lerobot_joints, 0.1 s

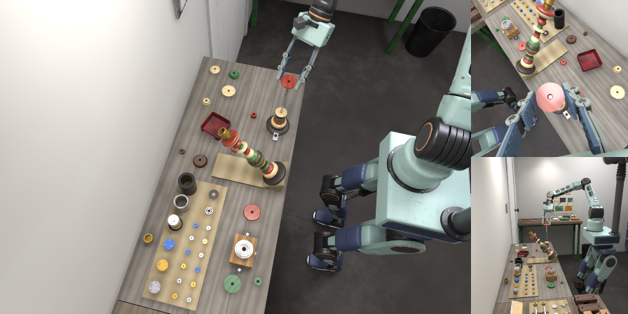R joints 96 50 75 104 -18 63 -86, 418 -200 281, 20 49 -85, 92 -39 -1, 51. Torso joints 403. Base. Camera 443 466 1077, 9 -42 -91, -97 -23 1
{"j1.pos": 96.5, "j2.pos": 50.1, "j3.pos": 74.9, "j4.pos": 104.4, "j5.pos": -17.7, "j6.pos": 63.5, "j7.pos": -86.2, "grip.pos": 37, "t1.pos": 403.1, "forward.pos": 0.0, "left.pos": 0.0, "turn_left.pos": 0.0}

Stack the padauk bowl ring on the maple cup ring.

{"j1.pos": 95.7, "j2.pos": 51.4, "j3.pos": 73.1, "j4.pos": 105.3, "j5.pos": -18.9, "j6.pos": 61.4, "j7.pos": -86.6, "grip.pos": 29, "t1.pos": 402.9, "forward.pos": 0.0, "left.pos": -0.1, "turn_left.pos": 0.0}
